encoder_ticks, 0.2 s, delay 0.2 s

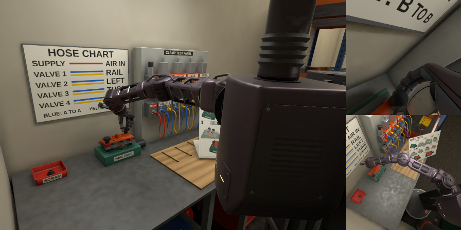R joints 88 55 -115 44 71 -80 108, 479 -585 124, 0 0 -100, -38 -93 0, 25, tips 12 20 104, 20 57 105, 5 58 106, -8 34 49, -18 33 44. Torso joints 734. Base. Camera 203 325 497, 4 -95 -30, -100 -5 4
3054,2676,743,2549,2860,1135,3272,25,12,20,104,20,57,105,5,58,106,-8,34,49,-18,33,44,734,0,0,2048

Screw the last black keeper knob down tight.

3105,2727,685,2659,2840,1190,3241,29,12,17,104,20,60,106,5,61,106,-8,34,50,-18,33,45,731,0,0,2048
